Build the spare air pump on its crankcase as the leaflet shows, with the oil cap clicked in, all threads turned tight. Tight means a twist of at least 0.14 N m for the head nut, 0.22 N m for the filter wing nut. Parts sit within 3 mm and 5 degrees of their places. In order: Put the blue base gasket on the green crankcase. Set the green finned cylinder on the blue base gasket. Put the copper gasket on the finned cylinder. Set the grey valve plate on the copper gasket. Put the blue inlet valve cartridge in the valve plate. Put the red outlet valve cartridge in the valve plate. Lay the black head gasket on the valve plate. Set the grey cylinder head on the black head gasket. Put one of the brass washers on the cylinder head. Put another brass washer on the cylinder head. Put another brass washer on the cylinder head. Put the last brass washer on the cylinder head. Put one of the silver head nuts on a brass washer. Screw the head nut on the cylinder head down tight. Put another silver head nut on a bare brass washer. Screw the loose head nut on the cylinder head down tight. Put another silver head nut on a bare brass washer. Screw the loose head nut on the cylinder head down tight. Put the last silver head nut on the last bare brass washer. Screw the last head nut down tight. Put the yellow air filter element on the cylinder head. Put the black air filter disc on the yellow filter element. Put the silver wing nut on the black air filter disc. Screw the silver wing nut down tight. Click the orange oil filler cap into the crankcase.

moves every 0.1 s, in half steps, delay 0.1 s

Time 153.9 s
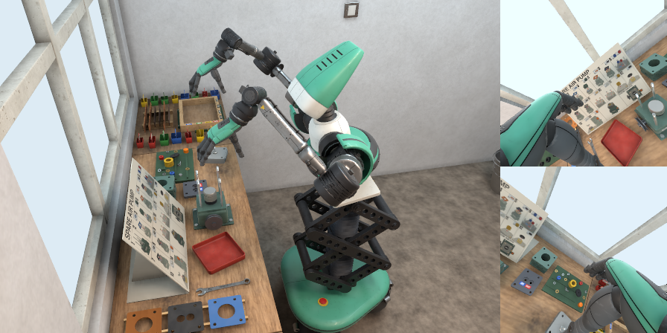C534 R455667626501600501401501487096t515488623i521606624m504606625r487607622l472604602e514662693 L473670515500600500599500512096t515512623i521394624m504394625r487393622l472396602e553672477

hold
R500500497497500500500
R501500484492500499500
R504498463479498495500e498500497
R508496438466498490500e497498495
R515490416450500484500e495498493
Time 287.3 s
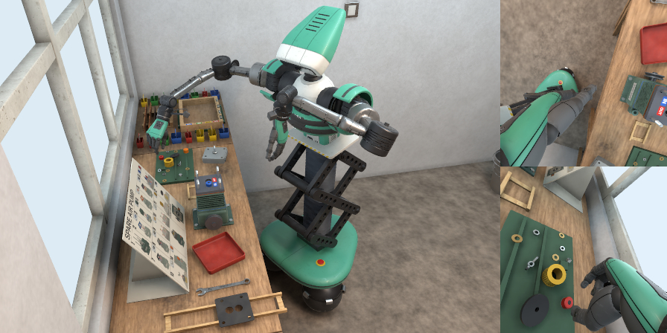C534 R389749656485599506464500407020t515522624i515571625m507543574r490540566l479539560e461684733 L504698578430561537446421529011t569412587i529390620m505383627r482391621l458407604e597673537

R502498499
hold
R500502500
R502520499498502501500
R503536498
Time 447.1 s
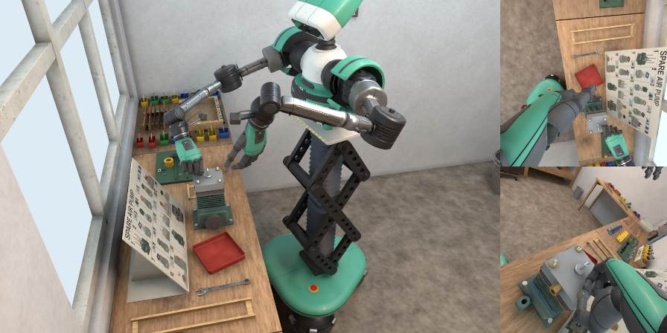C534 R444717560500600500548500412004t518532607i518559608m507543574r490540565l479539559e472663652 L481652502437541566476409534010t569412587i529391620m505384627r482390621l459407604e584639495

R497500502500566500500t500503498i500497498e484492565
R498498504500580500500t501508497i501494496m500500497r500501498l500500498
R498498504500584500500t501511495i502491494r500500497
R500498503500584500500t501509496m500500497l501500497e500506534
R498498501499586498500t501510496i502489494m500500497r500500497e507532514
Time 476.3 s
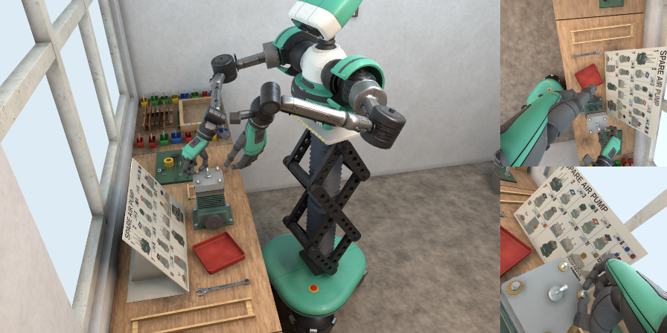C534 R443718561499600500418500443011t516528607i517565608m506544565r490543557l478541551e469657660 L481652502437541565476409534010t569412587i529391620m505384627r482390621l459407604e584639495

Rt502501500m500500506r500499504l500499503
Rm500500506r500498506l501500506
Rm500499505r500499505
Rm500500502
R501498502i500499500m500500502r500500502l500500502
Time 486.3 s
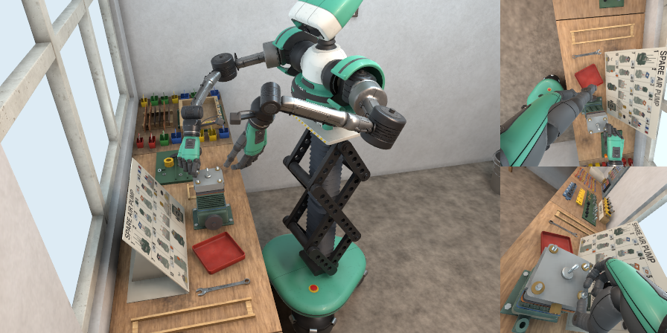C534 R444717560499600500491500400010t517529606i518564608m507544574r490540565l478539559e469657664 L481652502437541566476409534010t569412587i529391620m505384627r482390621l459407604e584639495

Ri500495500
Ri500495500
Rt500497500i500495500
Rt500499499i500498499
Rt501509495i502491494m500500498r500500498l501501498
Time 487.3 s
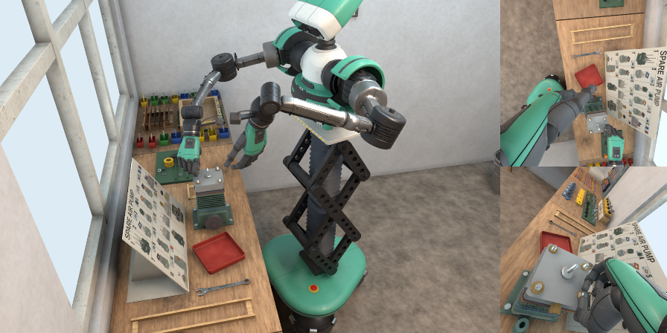C534 R444717560500600500489500401002t518534606i519557608m507544570r490541562l479540556e469657664 L481652502437541566476409534010t569412587i529391620m505384627r482390621l459407604e584639495

R500500503500534500500m500500497r500500497l500500498
R498502501500540500500
R498502501500540500500i505478484m500500497r500500497l500501498
R497502502500540500500
R497502502500542500500m500500497r499501498l500501498
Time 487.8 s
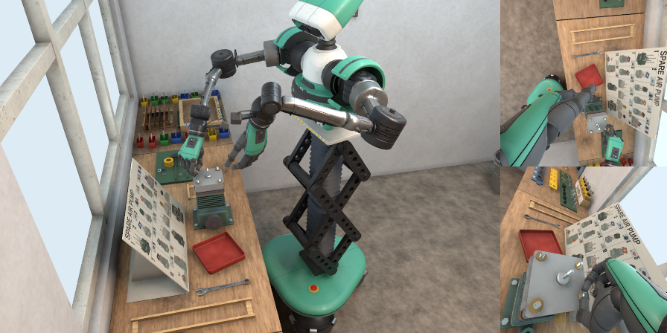C534 R444717560500600500460500408002t514534606i519558609m507544566r491540558l479541554e468653665 L482652502437541565476409534010t569412587i529391620m505384627r482390621l459407604e584639495

R495502503500542500500e500492493
R495502503500536500500
Rt509521486m500501499r500501499l500501499
R493502505500508500500
hold
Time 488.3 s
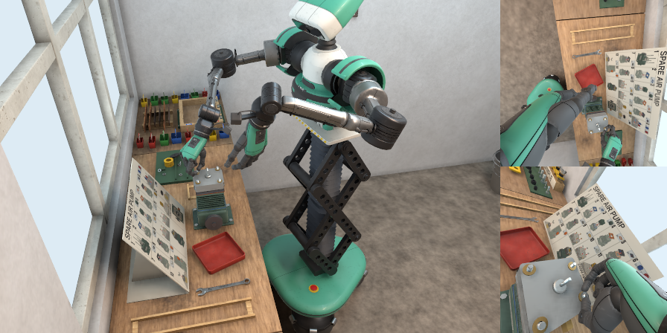C534 R444717560500600500438500422002t511535606i519558609m507544563r490542557l478542552e468652663 L482652502437541566476409534010t569412587i529391620m505384627r482390621l459407604e584639495

Rt511522485r500501499l500500499
Rt507514492i502486491
Rt501502499i500497499r500500501l500500501
Rt499499500i499501500r500499501l500500501
Rt499498500i499502500
Rt499497500i499502500
Rt500497500i500503500
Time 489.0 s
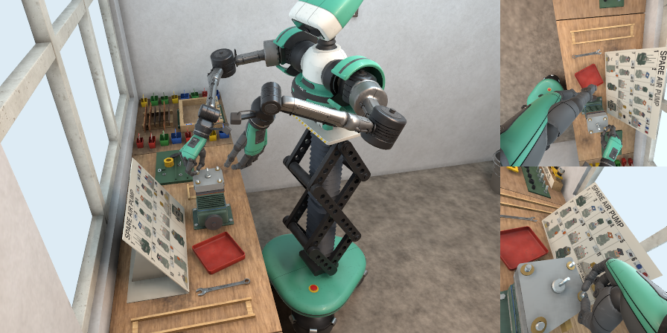C534 R443717561499600500437499423004t511533606i519559609m507545563r490542557l478542552e468652663 L481652502437541566476409534010t569412587i529391620m505384627r482390621l459407604e584639495

Rt502496500i499506499m500499503r500500502l501499502
Rt504498500i499505499m500499507r500499504
Rt505499500i499503499m500498507r500499503l501498505
Rm499500506r500499506l500499503
R500494500t503500500i500499500m499500505l500500503
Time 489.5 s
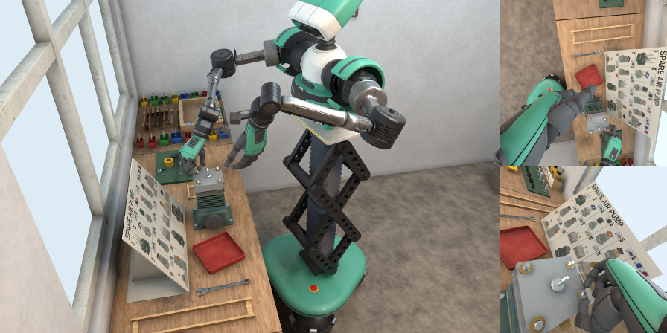C534 R443717561500600500437500423010t514529606i518565608m507543569r490541560l478541554e468652663 L481652502437541566476409534010t569412587i529391620m505384627r482390621l459407604e584639495

R500478500i500499500r500500504l500500502
R501464502m500500502r500500502
R501458502
R502464499r500500501l500500501
R502480499
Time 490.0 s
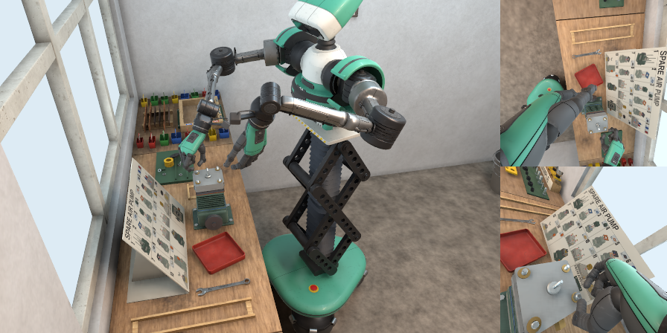C534 R443710561500600500436499423010t517529606i518564608m506543574r490540565l478540558e468649664 L481652502437541566476409534010t569412587i529391620m505384627r482390621l459407604e584639495

hold
Rl501499501
hold
R495504506t500498500i500502500
R483516524
R468530544
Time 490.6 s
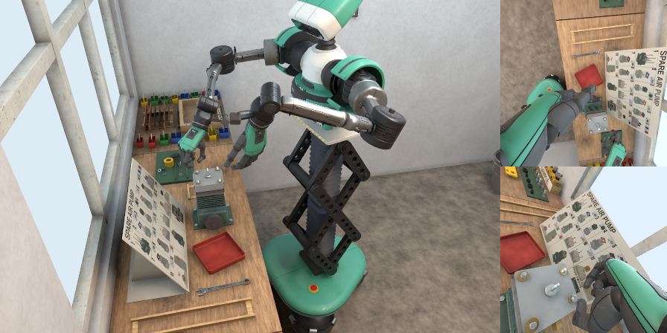C534 R443709561500600500437500423010t517529606i518565608m506543574r490540566l479539559e467649665 L481652502437541566476409534010t569412587i529391620m505384627r482390621l459407604e584639495

R455544561e500512546
R447550571e502512548
R444552573e504516548
R445554575e505520543
R445554572500502500500e508516543
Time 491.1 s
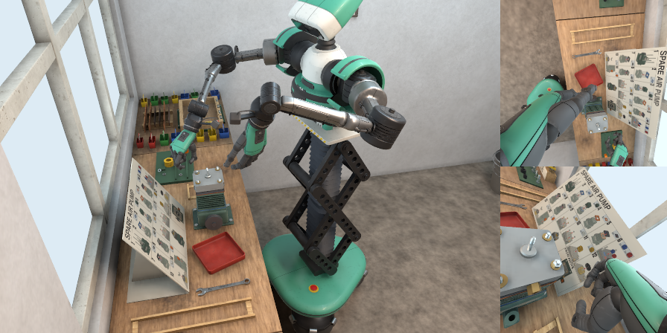C534 R430722579500600500437500423012t517527606i518566608m506543574r490540566l479539560e468654679 L481652502437541566476409534010t569412587i529391620m505384627r482390621l459407604e584639495

R447554574
R445552575
R445552575
R445554572
R445554572501502502500
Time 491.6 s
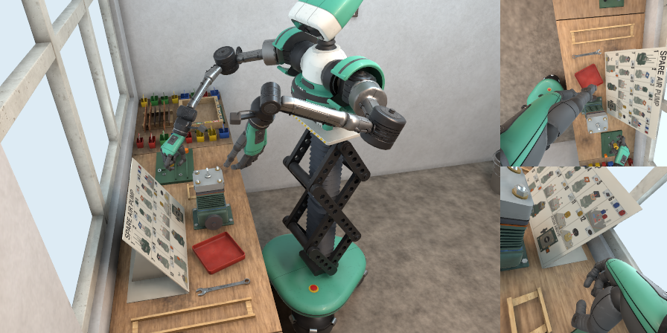C534 R415736599500600500436500423012t517527606i518566608m506543574r490540566l479539560e471659686 L481652502437541565476409534010t569412587i529391620m505384627r482390621l459407604e584639495

R445554572
R447552574
R447552571500500500500
R451548566
R462538551500500500500
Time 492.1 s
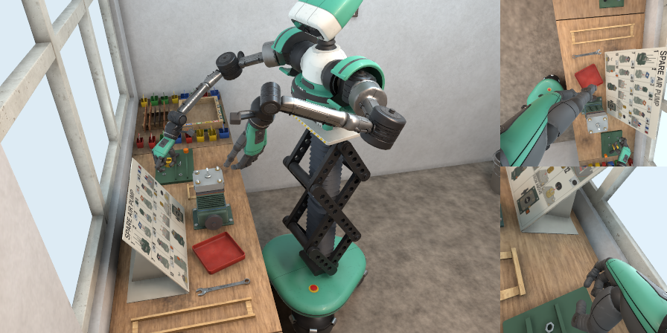C534 R401751618500600500435500424012t517527606i518566608m506543574r490540566l479539560e473668687 L481652502437541565476409534010t569412587i529391620m505384627r482390621l459407604e584639495

R477524533
R489510515
hold
hold
hold
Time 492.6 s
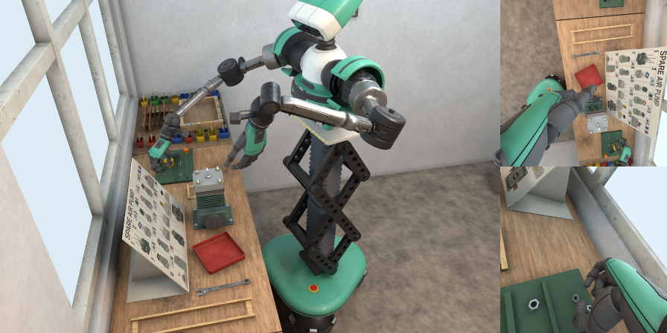C534 R396755624500600500435500424012t517527606i518566608m506543574r490540566l479539560e474671685 L481652502437541565476409534010t569412587i529391620m505384627r482390621l459407604e584639495

hold
R498516501
R500530503
R501534502
R500528500
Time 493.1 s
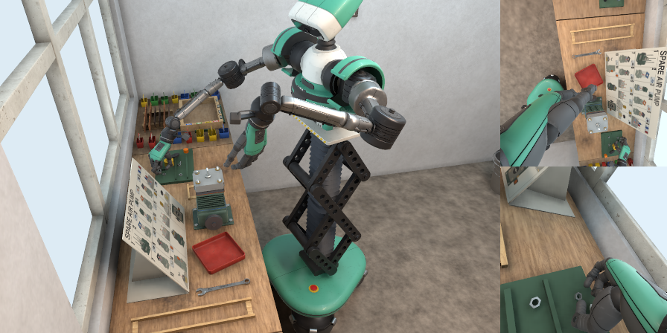C534 R396760625500600500435500424012t517527606i518566608m506543574r490540566l479539560e475674682 L481652502437541565476409534010t569412587i529391620m505384627r482390621l459407604e584639495

R500522500
R502516499
R500506500
R501504502
hold
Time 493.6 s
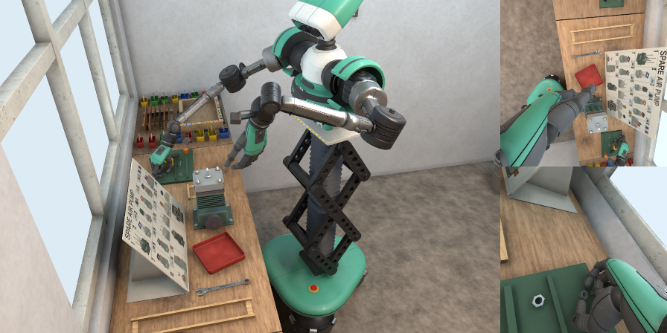C534 R396763624499600500435499424012t517527606i518566607m506543574r490540566l479539560e475676680 L481652502437541566476409534010t569412587i529391620m505384627r482390621l459407604e584639495

Ri499501501
Rt500503500i500498501
Rt500505500i500496500
hold
Ri500495500
Rt500502500
Ri500496501
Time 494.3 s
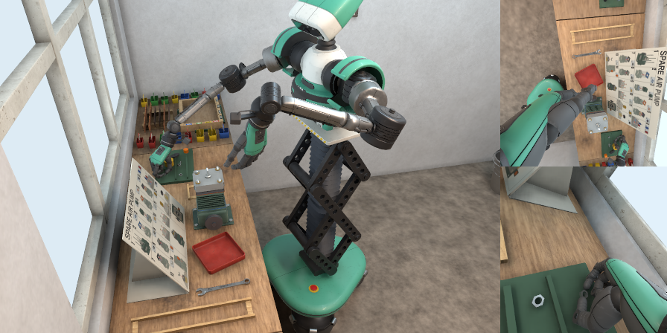C534 R396763624499600500435499424005t517532606i518561607m506543574r490540566l479539560e475676680 L481652502437541566476409534010t569412587i529391620m505384627r482390621l459407604e584639495

Rt500502500i500496501
Rt500503500i500496500
Rt500499500i500499500
Rt500501499i500498499m500500499r500500499l500500499
Rt501502498i501497498m500500497r500500497l500500497
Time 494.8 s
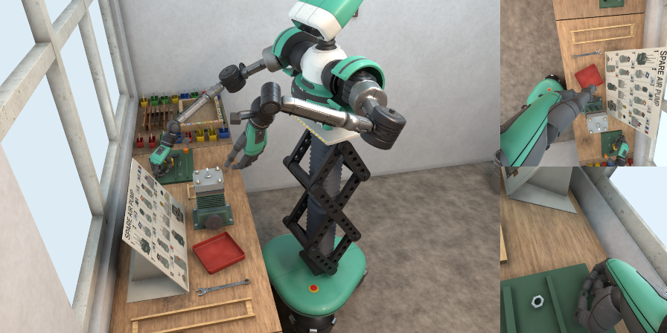C534 R396763624499600500435499424003t517533606i518559608m506543574r490540566l479539559e475676679 L481652502437541566476409534010t569412587i529391620m505384627r482390621l459407604e584639495

Rt501503498
Rt501503499i501496499m500500497r500500497
R503498500t500503499m500500497r500500497l501501498
R503492500m500500497l501501498e495486506
R501484502m500500497r500500497l501501498
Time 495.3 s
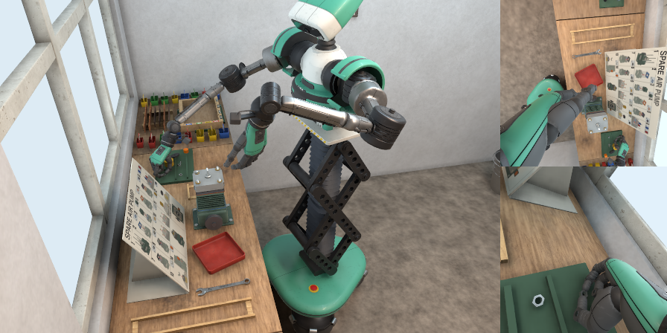C534 R396763624499600500435500424002t518534606i519558608m506543569r490540562l479540556e475676680 L481652502437541566476409534010t569412587i529391620m505384627r482390621l459407604e584639495

R498474501t500504499m500500497r500500497l500500498
R500468500
R500464500i500496498m500501498r500501498l500501498
R501476502
hold
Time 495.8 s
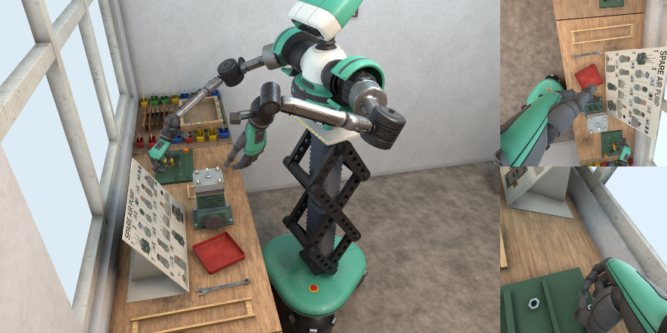C534 R396755625499600500435500424002t518534606i518558608m506544565r490541558l479541553e474671684 L481652502437541566476409534010t569412587i529391620m505384627r482390621l459407604e584639495

Rr499502499
hold
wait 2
R508476490500496500500
R517448479500492500500
R525422470500486500500
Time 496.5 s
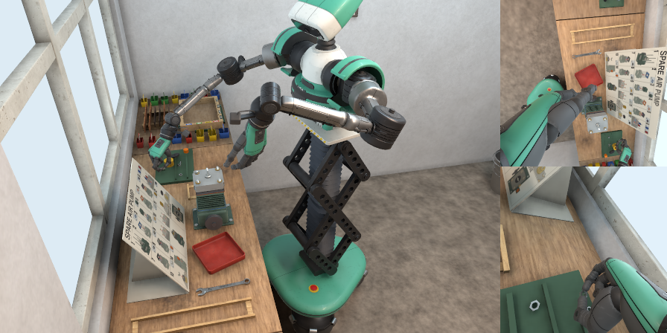C534 R397752623500600500437500423002t518534606i518558608m506544565r490542557l479541552e474669686 L481652502437541566476409534010t569412587i529391620m505384627r482390621l459407604e584639495

R533412467500484500500
R534404464500482500500e494450526
R533402463500482500500
R534402462500482500500
R534402462502480499500
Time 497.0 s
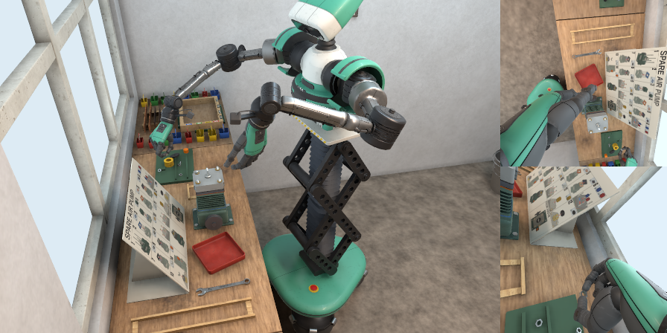C534 R406728614499600500449499414002t518534606i518558608m506544565r490542557l479541552e472657693 L481652502437541566476409534010t569412587i529391620m505384627r482390621l459407604e584639495

R534402462500482497500
R536404460499482498500e496466498
R541410457500478500500e494464492
R545418449500474500500
R556442437500470497500
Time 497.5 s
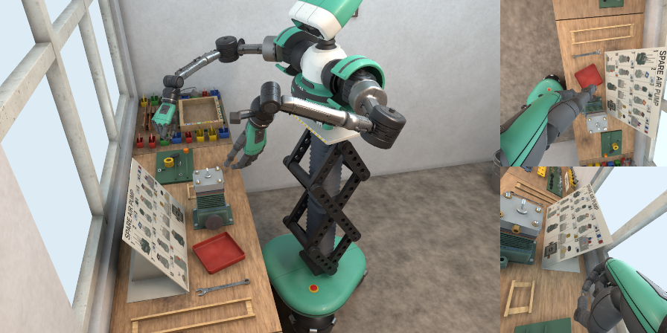C534 R416703603499600500466500406002t518534606i518558608m506544565r490542557l479541552e471648694 L481652502437541566476409534010t569412587i529391620m505384627r482390621l459407604e584639495

R565462428499466498500
R568482423500464500500
R570494422500462500500e489502449
R572500421500462500500e490498444
R570500422499462498500
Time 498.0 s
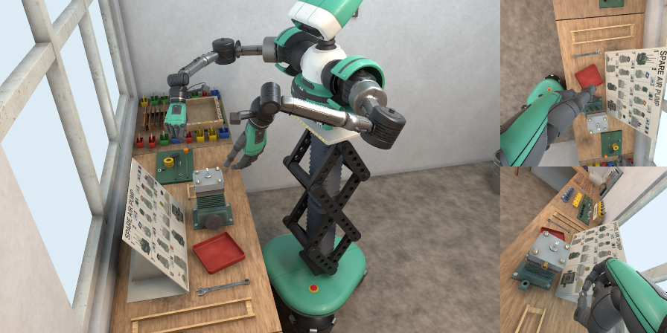C534 R433696583499600500498500400002t518534606i518558608m506544565r490542557l479541552e468646683 L481652502437541565476409534010t569412587i529391620m505384627r482390621l459407604e584639495

R570500422499462498500
R572500421500464500500
R572498421500464500500
R571502424499462498500e506504418
R568510426499464498500
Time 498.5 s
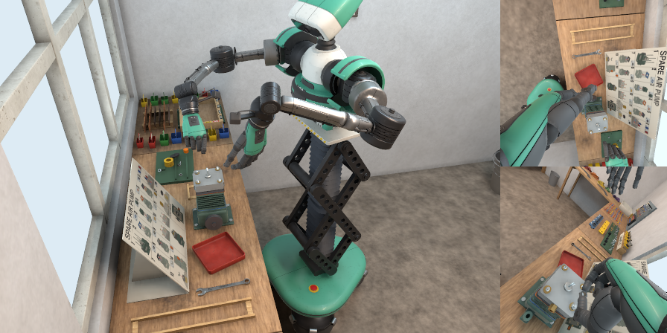C534 R454696559500600500536500407002t518534606i518558608m506544565r490542557l479541552e468649660 L481652502437541565476409534010t569412587i529391620m505384627r482390621l459407604e584639495

R562524432498468501500
R548550450498476501500
R529570468500486500500
R514570485500492500500
R507554493
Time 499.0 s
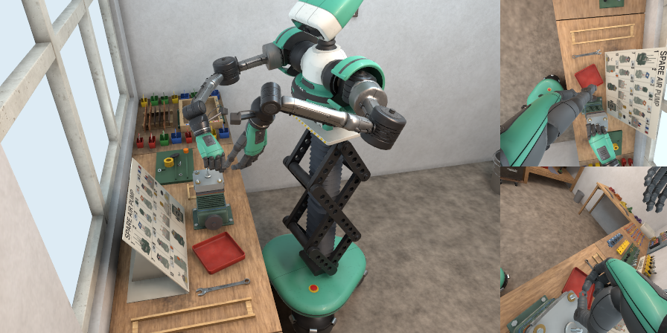C534 R465710547500600500553500415002t518534606i518558608m506544565r490542557l479541552e472656646 L481652502437541565476409534010t569412587i529391620m505384627r482390621l459407604e584639495

R503530498
R502510499500500500500
hold
hold
hold
hold
